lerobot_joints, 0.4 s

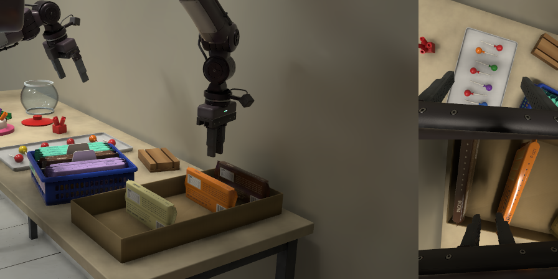R joints 86 62 -120 83 -56 2 15, 458 -417 136, 0 1 -100, -99 -13 0, 24. L joints -10 1 -9 125 -1 -93 10, 450 161 241, 37 -6 -93, -2 -100 6, 110. Torso joints 858. Base. Camera -587 -1284 564, 73 62 -28, 66 -75 4
{"right_j1.pos": 86.1, "right_j2.pos": 62.2, "right_j3.pos": -120.0, "right_j4.pos": 83.5, "right_j5.pos": -56.3, "right_j6.pos": 2.1, "right_j7.pos": 14.8, "right_grip.pos": 22, "left_j1.pos": -9.6, "left_j2.pos": 0.9, "left_j3.pos": -8.7, "left_j4.pos": 124.9, "left_j5.pos": -1.3, "left_j6.pos": -93.0, "left_j7.pos": 9.8, "left_grip.pos": 100, "t1.pos": 857.8, "forward.pos": 0.0, "left.pos": 0.0, "turn_left.pos": 0.0}

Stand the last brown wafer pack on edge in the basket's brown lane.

{"right_j1.pos": 82.5, "right_j2.pos": 58.1, "right_j3.pos": -118.1, "right_j4.pos": 61.4, "right_j5.pos": -57.1, "right_j6.pos": 11.9, "right_j7.pos": 16.4, "right_grip.pos": 22, "left_j1.pos": -9.6, "left_j2.pos": 0.8, "left_j3.pos": -8.6, "left_j4.pos": 125.1, "left_j5.pos": -1.3, "left_j6.pos": -93.2, "left_j7.pos": 9.7, "left_grip.pos": 100, "t1.pos": 857.2, "forward.pos": -0.1, "left.pos": 0.1, "turn_left.pos": 0.0}
